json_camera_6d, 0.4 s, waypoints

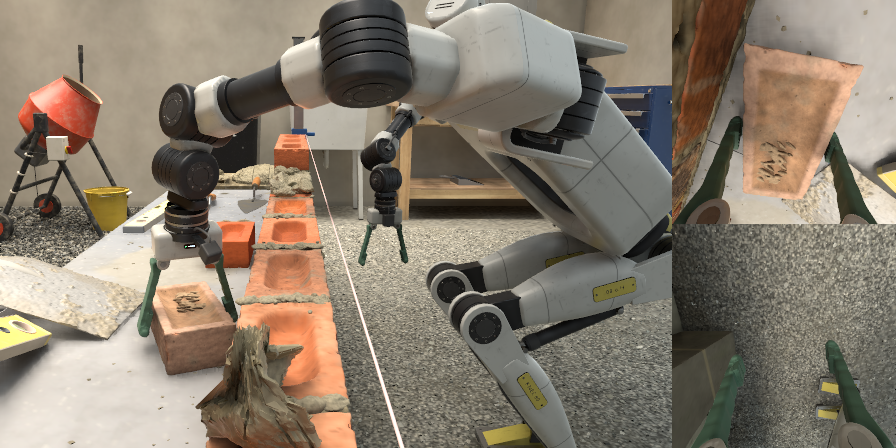R 146 111 1721, -1 98 22, 97 -4 24, 124. L -237 155 900, -7 93 35, -91 8 -41, 124. Camera 878, 1 -98 -22
{"right": {"position": [0.146, 0.111, 1.721], "rotation": [-0.244, -0.211, 0.946, 0.970, -0.043, 0.241], "gripper": 0.124}, "left": {"position": [-0.237, 0.155, 0.900], "rotation": [0.415, 0.351, -0.839, -0.907, 0.084, -0.413], "gripper": 0.124}}

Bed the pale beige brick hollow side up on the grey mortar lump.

{"right": {"position": [0.146, 0.111, 1.721], "rotation": [-0.244, -0.211, 0.946, 0.970, -0.043, 0.241], "gripper": 0.124}, "left": {"position": [-0.238, 0.166, 0.905], "rotation": [0.415, 0.351, -0.839, -0.906, 0.082, -0.414], "gripper": 0.124}}
